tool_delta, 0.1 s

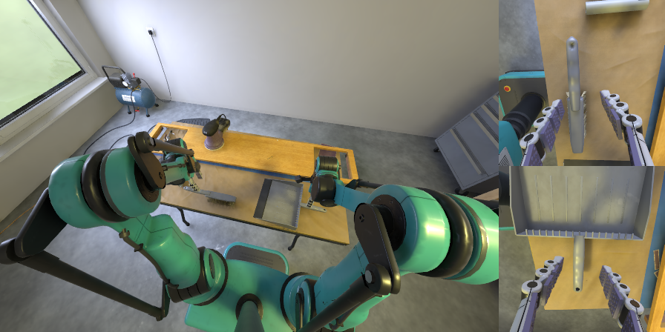R 291 735 325, 9 100 -4, 46 0 89, 58. L -250 721 404, 7 100 0, 3 -1 100, 58. Camera 856, 0 82 57, 100 0 0

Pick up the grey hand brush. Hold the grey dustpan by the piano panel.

R497495526498498481500 L511489521503500521500
